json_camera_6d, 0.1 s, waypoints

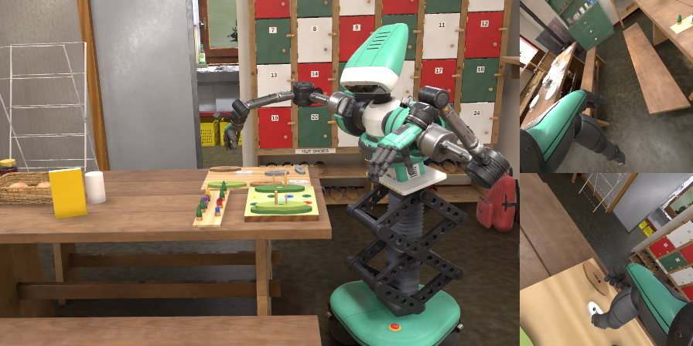R -126 -105 2321, 4 96 27, -39 -24 89, 68, tips 15 5 125, 21 88 125, 4 88 125, -12 88 122, -27 90 109. L 346 2 1380, 4 96 29, 95 -12 27, 96, tips 15 12 123, 21 -106 124, 4 -106 125, -13 -107 122, -28 -104 102. Base. Camera 693, -3 -96 -29
{"right": {"position": [-0.126, -0.105, 2.321], "rotation": [-0.921, 0.137, -0.365, -0.388, -0.236, 0.891], "gripper": 0.068, "thumb": [0.015, 0.005, 0.125], "index": [0.021, 0.088, 0.125], "middle": [0.004, 0.088, 0.125], "ring": [-0.012, 0.088, 0.122], "little": [-0.027, 0.090, 0.109]}, "left": {"position": [0.346, 0.002, 1.380], "rotation": [-0.298, -0.265, 0.917, 0.954, -0.122, 0.274], "gripper": 0.096, "thumb": [0.015, 0.012, 0.123], "index": [0.021, -0.106, 0.124], "middle": [0.004, -0.106, 0.125], "ring": [-0.013, -0.107, 0.122], "little": [-0.028, -0.104, 0.102]}, "base": [0.000, 0.000, 0.000]}

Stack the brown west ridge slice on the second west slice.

{"right": {"position": [-0.154, -0.071, 2.406], "rotation": [-0.999, 0.036, -0.005, -0.014, -0.278, 0.961], "gripper": 0.069, "thumb": [0.015, 0.005, 0.125], "index": [0.021, 0.089, 0.125], "middle": [0.004, 0.088, 0.125], "ring": [-0.012, 0.088, 0.122], "little": [-0.027, 0.090, 0.109]}, "left": {"position": [0.346, 0.002, 1.380], "rotation": [-0.298, -0.266, 0.917, 0.954, -0.114, 0.277], "gripper": 0.096, "thumb": [0.015, 0.012, 0.123], "index": [0.021, -0.106, 0.124], "middle": [0.004, -0.106, 0.125], "ring": [-0.013, -0.107, 0.122], "little": [-0.028, -0.104, 0.102]}, "base": [0.000, 0.000, 0.001]}
